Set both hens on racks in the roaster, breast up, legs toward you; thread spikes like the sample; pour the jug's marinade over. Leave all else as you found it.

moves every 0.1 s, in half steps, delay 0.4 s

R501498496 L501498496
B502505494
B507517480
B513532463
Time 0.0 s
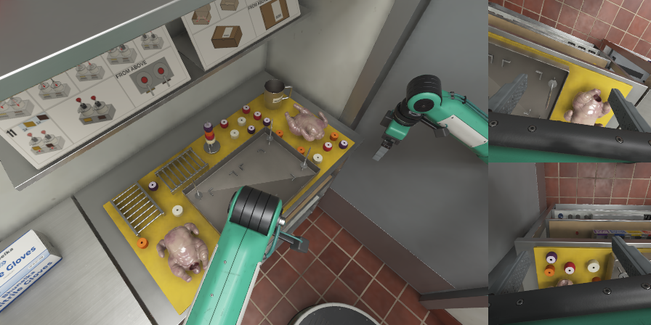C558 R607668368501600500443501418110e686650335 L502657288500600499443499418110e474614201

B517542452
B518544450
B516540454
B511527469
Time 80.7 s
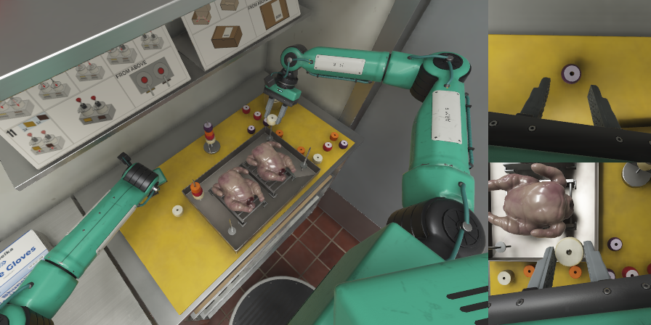C558 R521676399476591466420501560038e617608376 L417699347477591535583500556051e403627241

R500548498500500500511
R500526498
R501508496
hold
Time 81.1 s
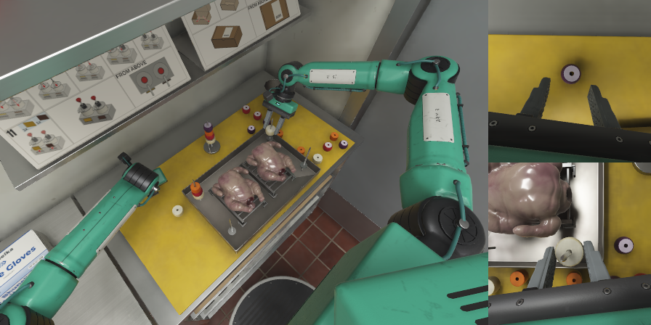C558 R521691399476591466420501560038e614612377 L417699347477591535583500556051e403627241

hold
hold
hold
R508480510 L497512505
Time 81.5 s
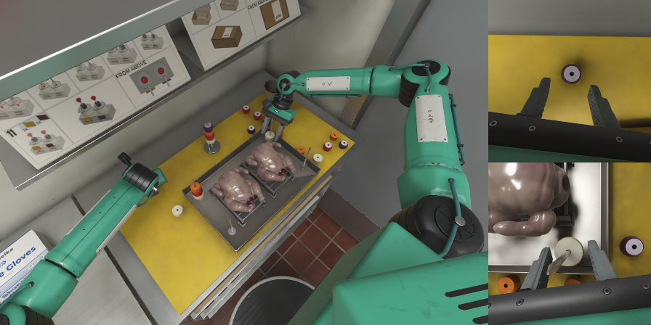C558 R521699399475591466420501559049e612614378 L417700347477591535583500556051e403627241

R515464522500504500500 L493526513
R512458536500520502500 L492538517
R504464544499542504503 L490538516500500502500
R493476548497564505500e516492493 L491534512
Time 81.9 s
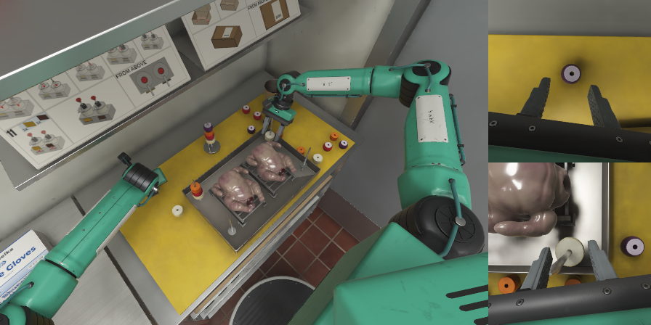C558 R521698399476591466420501559049e612614378 L417700347477591535583500556051e403627241

R483490545497578505500e513492495 L492524508500498500477
R480500545497582505500 L496514501
R477506546498582508500 L498504498
R481512549500584508500 L498500498
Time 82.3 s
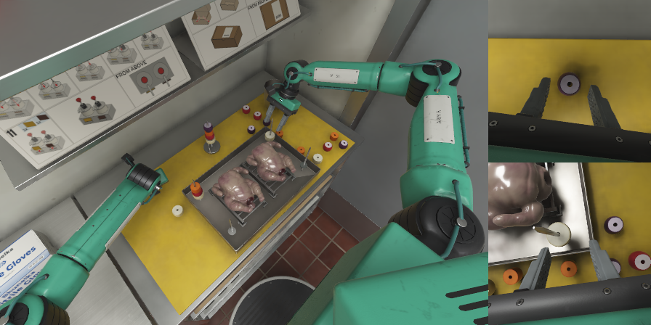C558 R523691408467590471434500575052e616613376 L415708351476591535583500556051e406631244

R483518547502582509500
R485524546503578507500e475488509
R486526542503572507500e466488513
R488522536503562505500e473502510
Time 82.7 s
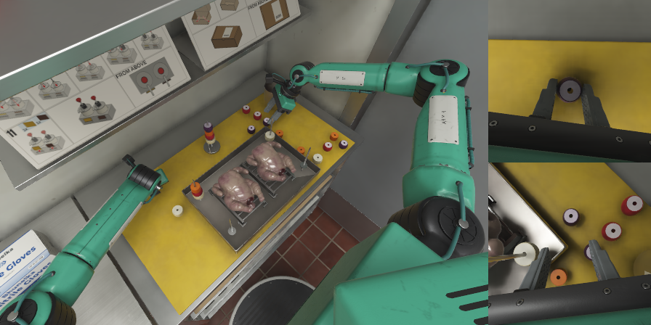C558 R518692419452587494488500599052e620612375 L414710352476591535583500556033e407633246

R492518527503550505500
R496512518503532503500
R499504506502514500500
hold
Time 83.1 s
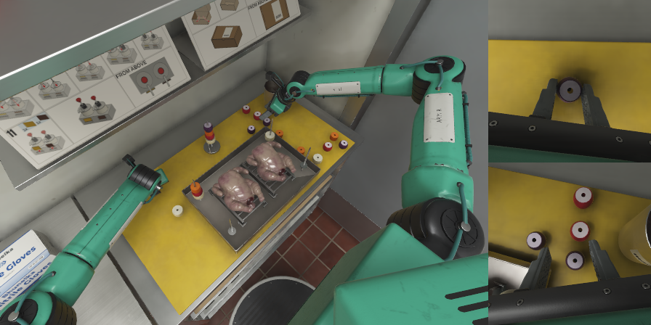C558 R515697428452585522542500591052e617610376 L414710352476591535583500556033e407633246

hold
hold
L501496496
L503482495
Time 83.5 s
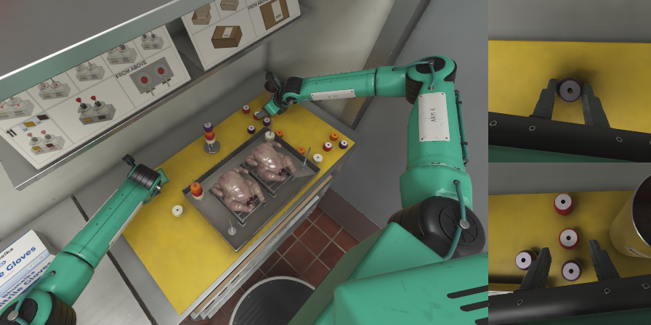C558 R514700432456584532559500581052e614611377 L414710352476591535583500556033e407633246

L506462491
L524442477
L544432461
L555426455500502500500e484458482
L558426460e490456491
L562424469
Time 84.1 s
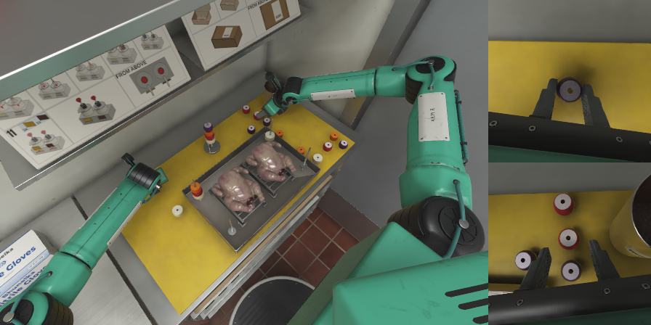C558 R514700432456584532559500581052e614611377 L415707352476591535583500556033e406631245

L566424482
L569422495
L568422509
L567426519
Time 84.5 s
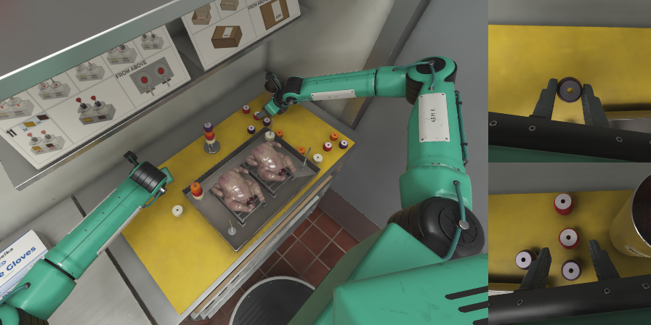C558 R515700432456584532559500581052e614611377 L425692344476590535583500556033e402623240

L560432524
L547448521
L531462515
L517480506
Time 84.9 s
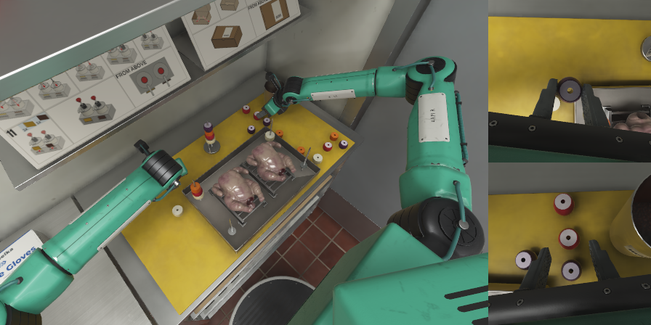C558 R515700432456584532559500581052e614611377 L440676343476591535583500556033e404615245

hold
hold
hold
L512506482
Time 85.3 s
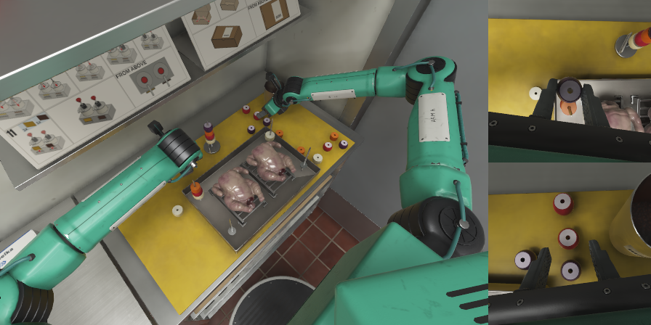C558 R515700432456584532559500581052e614611377 L450665348476591535583500556033e409609252

L526512469e498498498
L531520462e500504500
L529526463
L518530475
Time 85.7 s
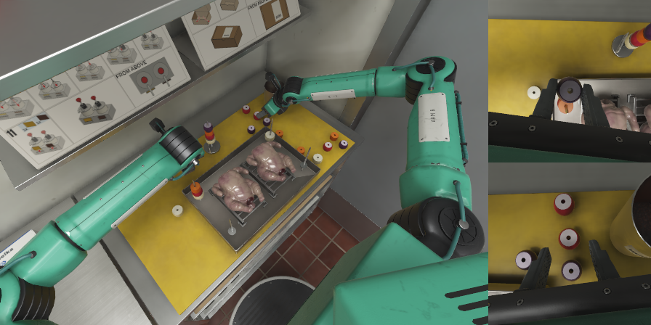C558 R514700432456584532559500581052e614611377 L451664348476591535583500556033e410609253

L507526489
L501532496
L503548497
L500546500
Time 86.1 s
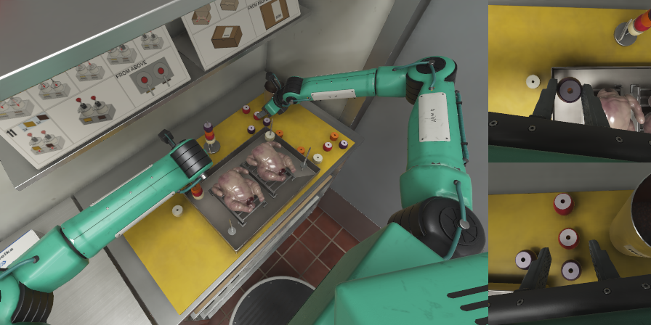C558 R515700432456584532559500581052e614611377 L457668341476591535583500556033e409610252

L498542500500500500512
L497528497
L498512498
hold
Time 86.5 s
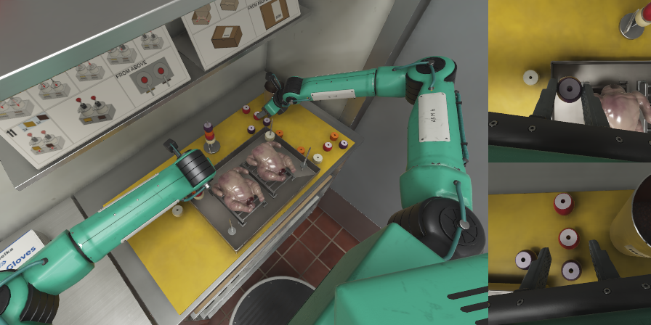C558 R515700432456584532559500581052e614611377 L458676340477591535583500556032e409614252

hold
hold
hold
hold
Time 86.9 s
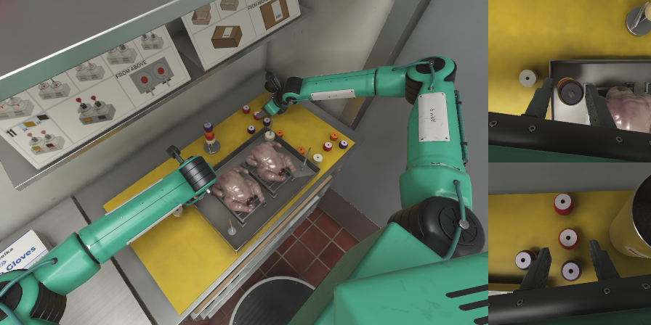C558 R514700432456584532559500581052e614611377 L457682340477591534583500556044e409618252

R497502497497506497500 L505478489
R494506499493512494500 L509460479
R490510500490518490500 L509458469502506500500
R485516501489522487500 L505472460502516500505
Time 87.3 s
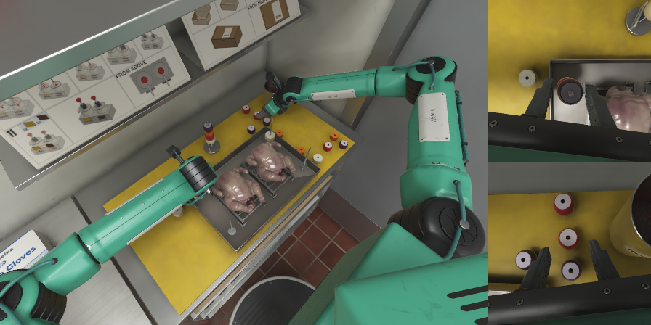C558 R515700432456584532559500581052e614611377 L457682340477591535583500556044e409618253

R483526504491520488500 L492504447500532500500e467494447
R484532509495512493500 L476542435500548500505
R488532508498506498500 L458566439500560500500
R490524506500502500479 L447574453500568500500
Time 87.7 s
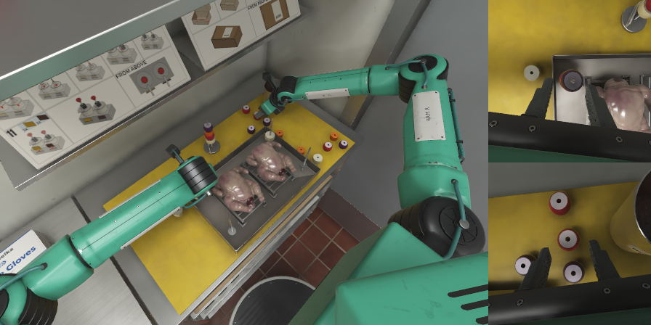C558 R513702433464588531566501575052e610611378 L459675336478591536585500553047e408615251

R495514503 L435574477500568500500e473524420
L431568499502562500500e485518447
R502502498 L441552509502550500500e494510474
L457534509500534500500e497510487
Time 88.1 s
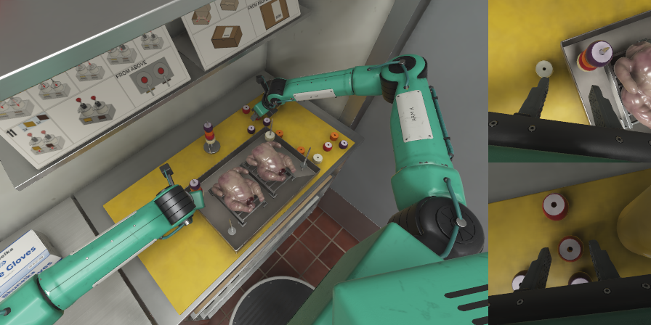C558 R510709435470591530572501569050e600613381 L453685324492591541598500518054e399617234

L476516505500518502500
hold
L500496500
hold
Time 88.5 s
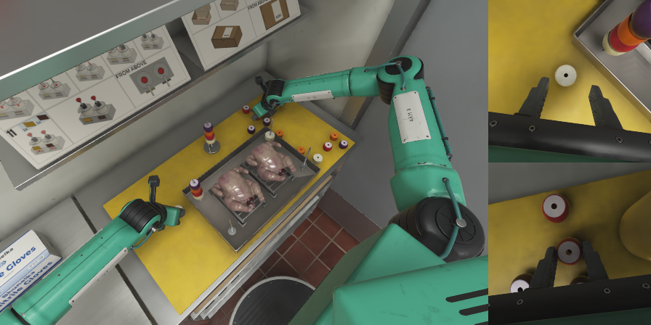C558 R509710435470590531572500569035e599614381 L440698324510590542597500477054e395621222

hold
hold
L500500498
hold
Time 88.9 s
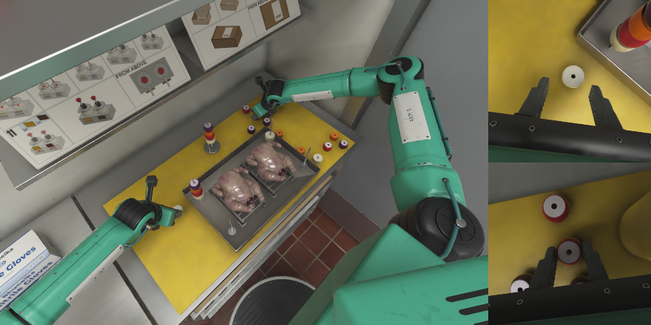C558 R509710435470590531572500569035e599614381 L438699325511591541596500472054e395621221

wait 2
R500482498
R501460494
R503432478e519470496 L500498498
R507414459e530458493
R510404447e537462490
R511408441
R509410441 L500498498
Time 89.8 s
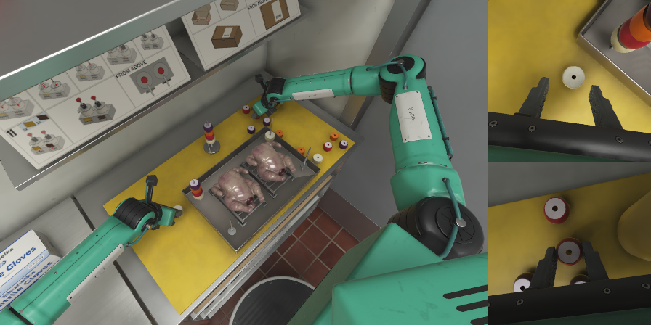C558 R509707435470590530572500569035e600613381 L438700325511591541596500473054e395622221

R510410439
R510410439
R509416441
R507432452e514480491
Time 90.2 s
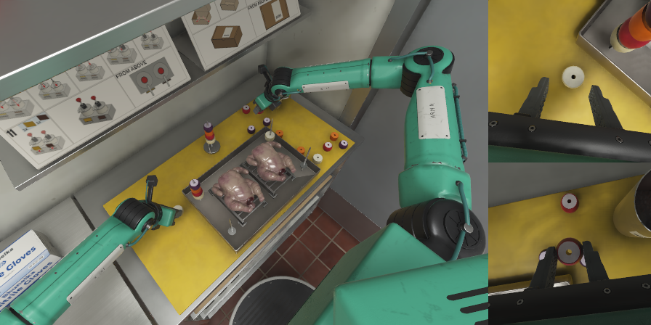C558 R511688425470590531572500569035e610605378 L438699325511591541596501473054e395621221

R504452466498500500500
R502474482
hold
R499498496
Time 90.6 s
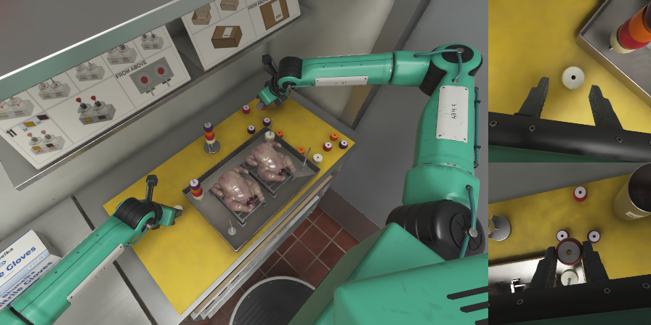C558 R513670414470590531572500569035e619601374 L438699325511591541596501473054e395621221

hold
R502498492
R515504479
R527510463
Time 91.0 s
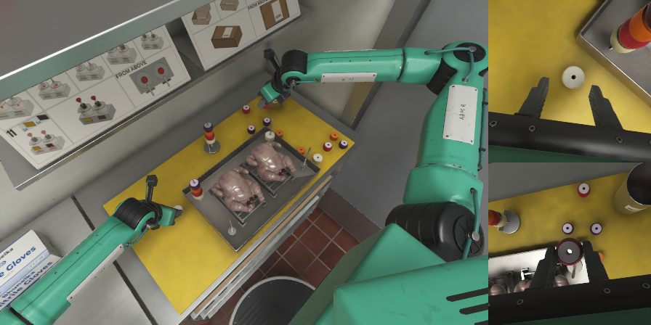C558 R514664409470591530572500569035e621599373 L438699325511591541596500473054e395621221

R535520455
R533526456
R521528472
R507528489
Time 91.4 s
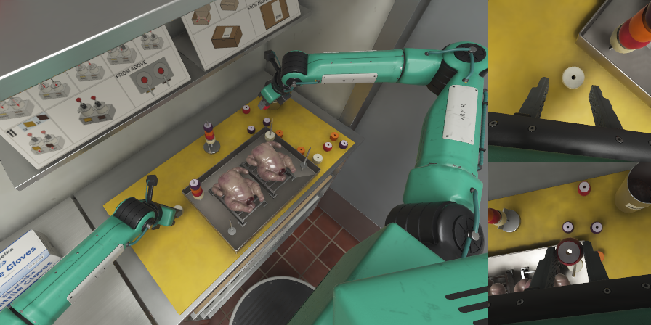C558 R515664408470591530572500569035e622600373 L438699325511591541596501473054e395621221

R499540496
R498552498e484502509
R500566498e481508510
R502572498e483524511
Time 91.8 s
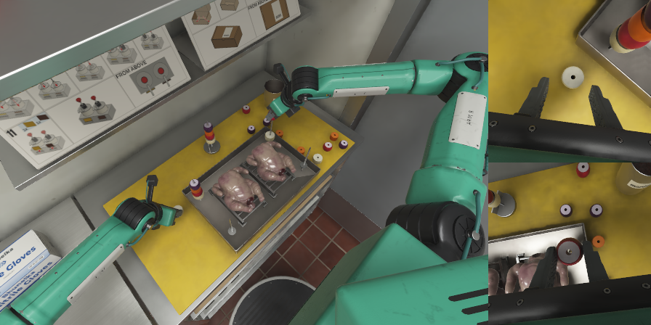C558 R521669400470590531572500569035e629604370 L438699325511591541596501473054e395621221

R502570498500500498500e481526512
R500556498500500498512
R500532498
hold
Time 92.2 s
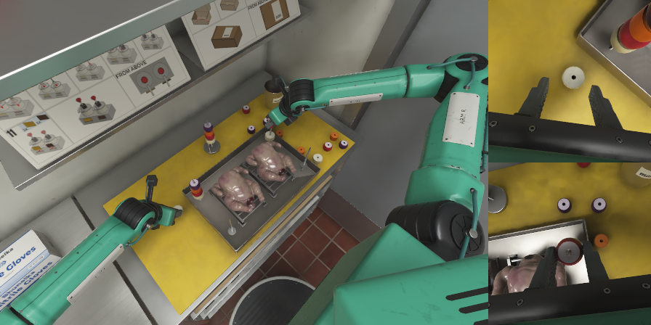C558 R521681400470591530572501569035e627605371 L438699325511591541596501473054e395622221

hold
hold
hold
hold
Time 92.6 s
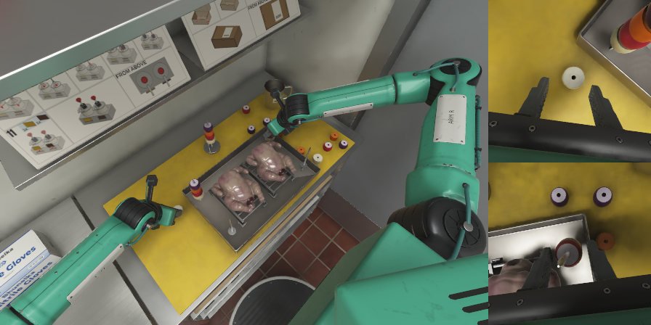C558 R521693400471591530572500569047e624609373 L438700325511591541596501473054e395621222

R506480491 L502506500500510498500
R511462486500498500500 L505516503500518498500
R518452486500488500500 L511532507500522500500
R520452492502474500500 L514542511500524500500
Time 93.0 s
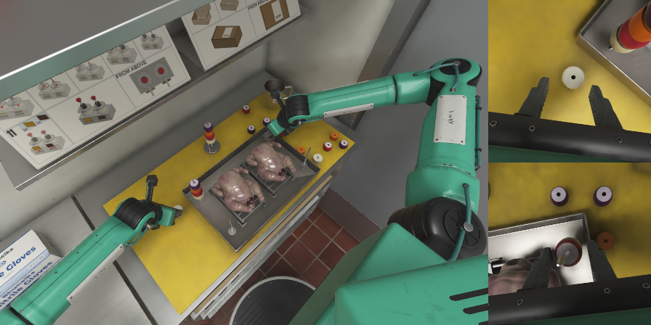C558 R521693400471591530572500569047e624609373 L438699325511591541596501473054e395621222

R523470509500452500500 L513540513500516500500
R519492525500432500500 L508532512500506500479
R517506533500424502500 L503518507
R518508531500422500500 L502508500
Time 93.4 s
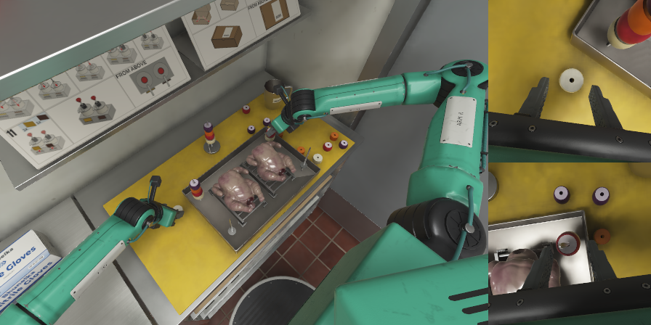C558 R524686398469591529568500574047e628609371 L439705326517591539592500460054e396624223

R518516529502422500500
R520528529502422500500e470498516
R522542532500422500500
R522552532500422500500
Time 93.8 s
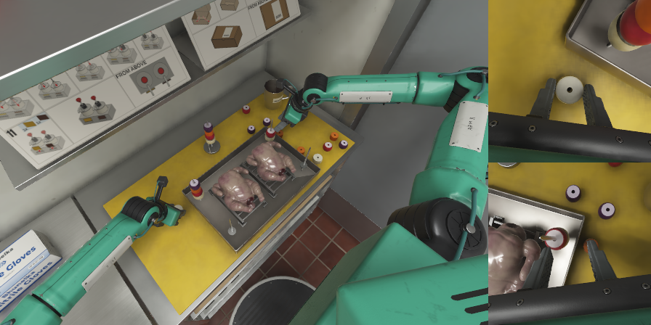C558 R528685404459591511526500597047e635610367 L441710329519591538590500456037e397628227

R517550522500436500500
R513536515502456502500
R507518506502476500500
hold
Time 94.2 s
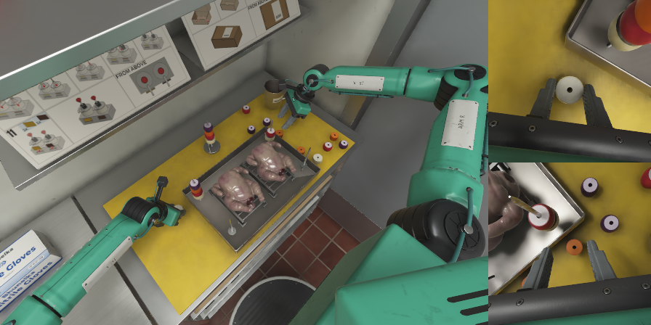C558 R533692411460591487469500595047e631611369 L441710329519591538590500456037e397628227

hold
hold
L503486495500500500500
R500498498 L510464490500502500500e497478497
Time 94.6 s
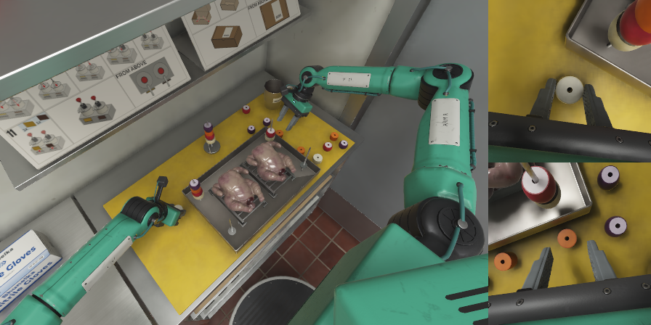C558 R535699414465590476444500583047e623613374 L441710329519591538590500456037e397628227

L530442476500512500500e494464492
L553434459500520500500
L567430448500524500500
L569430448500526500500
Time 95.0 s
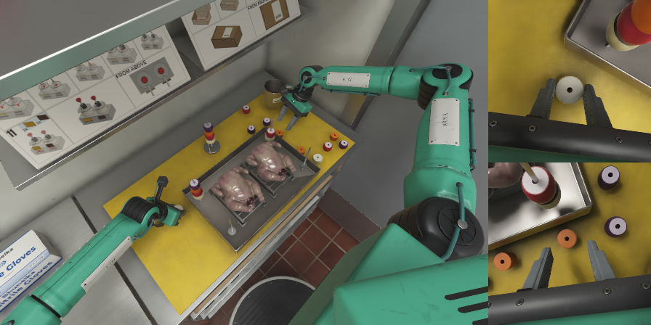C558 R535700414465591476444500583047e623613374 L441708329519591538590500455037e397628227

L569430450500526500500
L569432448498526500500e497464495
L569430448498526498500e500462498
L571430449500526498500e500464500
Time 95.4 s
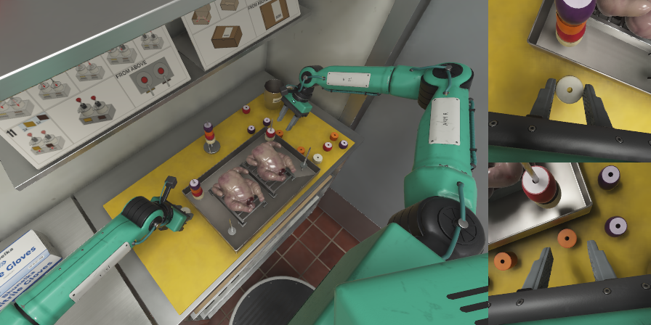C558 R535699414465591476444500583047e623613374 L452694320524591535582500443037e395620223

Re495502503 L569432448500526500500e503466505
L565434449500524500500e503466505
L553448459500520500500
L537462472500514500500
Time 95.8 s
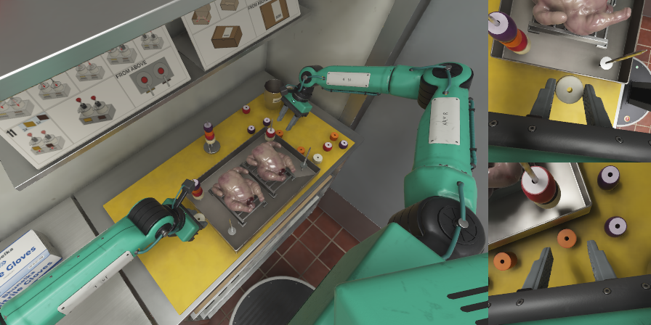C558 R535700414465591476444500583047e623613374 L467680310531591530570500429037e395612221

L518482484
hold
hold
hold
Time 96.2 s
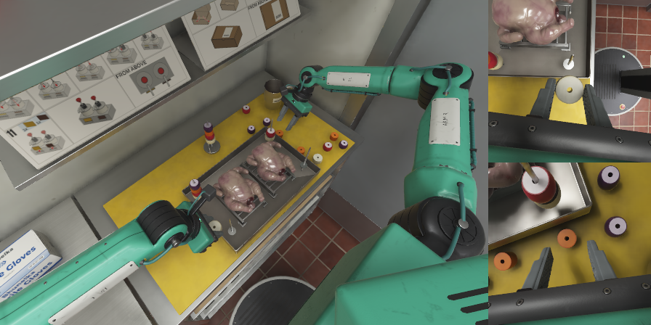C558 R535699414465591476444500583047e623613374 L479667301534591525558501418037e395605222

L515500516
L530502531
L538506541
L534512541
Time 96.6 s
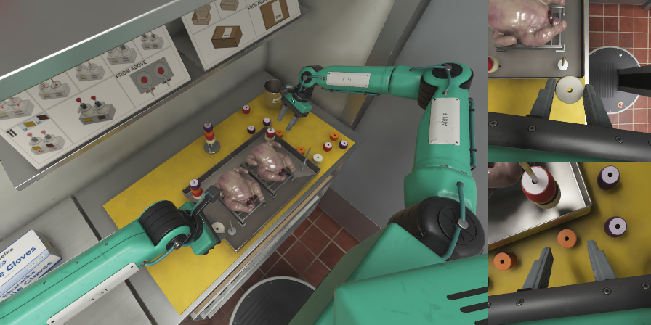C558 R535699414465591476444500583047e623613374 L481666300535591524556500417037e395604222

L521518523
L507518504
L499510496500500498500e498504500
hold
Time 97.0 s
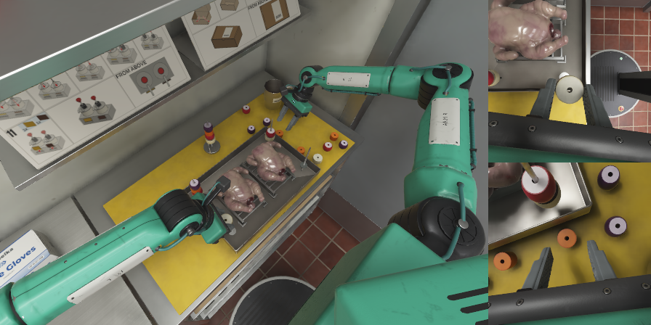C558 R535700414465591476444500583047e623613374 L487667307535591524556500417037e398604231

hold
hold
L500520498
L501542496
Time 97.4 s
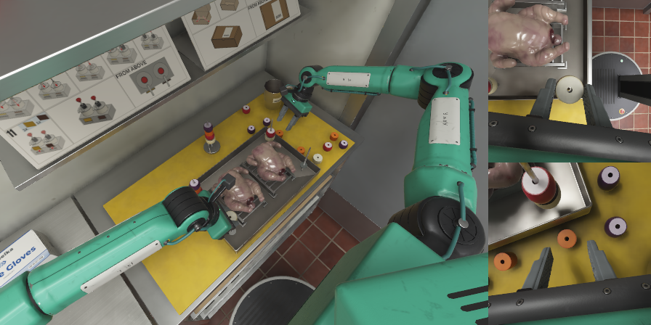C558 R535699414465591476444500583047e623613374 L488670309536590524556500417037e400606235

L501560496
L500570498
L500576498
L500574498e506542510
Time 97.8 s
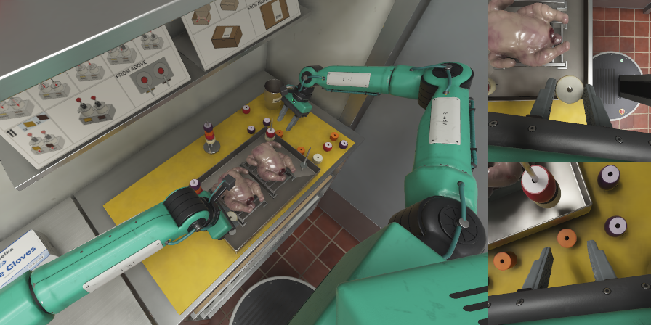C558 R535700414465591476444500583047e623613374 L489674309535591523556499417037e400607236

L500564498
L501552496502500500512
L499528496
L498508498
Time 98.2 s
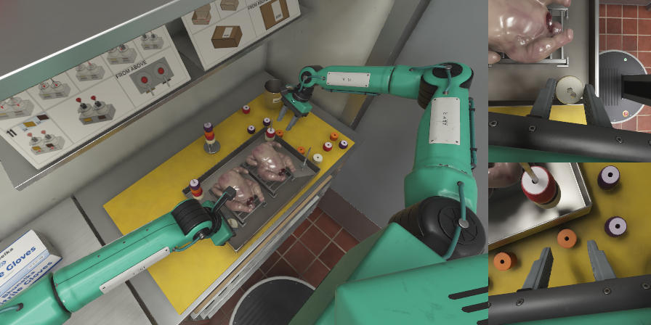C558 R535700414465591476444500583047e623613374 L489689309536590523556499417037e400616237

hold
hold
L501498496
hold
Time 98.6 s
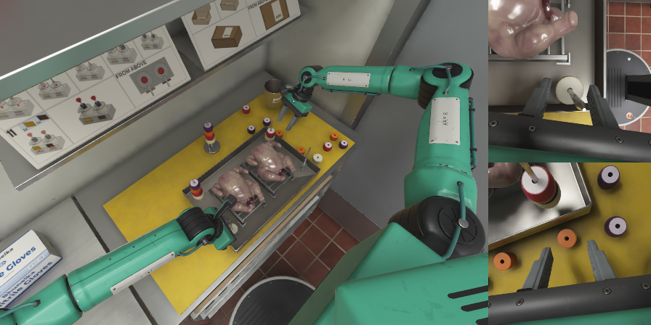C558 R535699414465591476444500583047e623613374 L488698309536590524556500417049e401623238

hold
R497506493500492500500 L492474490
R496516491500482500500 L483452484
R491530486500476500500 L479456485
R488540481500476500500 L485474486
R488538483500486500500 L492488492
